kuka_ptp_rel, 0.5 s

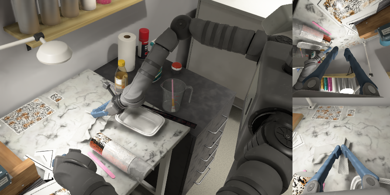R joints 94 8 -139 83 -162 54 105, 706 -58 112, 74 3 -67, 4 -100 0, 1. L joints 103 74 -114 105 -79 42 -61, 581 319 287, 47 -53 -71, 86 45 24, 22. Camera 201 778 1047, 23 -72 -65, -93 -35 6

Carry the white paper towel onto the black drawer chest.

R: PTP_REL {A1 2.82, A2 -1.38, A3 3.45, A4 1.07, A5 5.36, A6 3.56, A7 -4.96}
R: GRIP(0.0)
